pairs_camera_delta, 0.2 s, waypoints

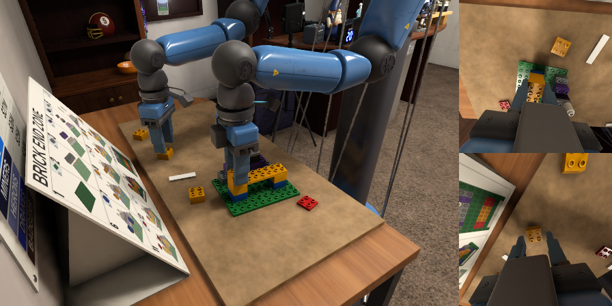R -172 -26 782, 4 84 54, 24 -53 81, 44. L 15 42 612, 4 84 53, -39 -48 78, 30. Base. Camera 446, -4 -84 -54

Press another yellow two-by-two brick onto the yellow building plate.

R: position x=+0 y=+13 z=+8 | L: position x=+1 y=-1 z=+0 rotation rx=+0.2 ry=+0.1 rz=-0.2 grip=-30 | base forward=+0 left=+0 turn_left=+0.0
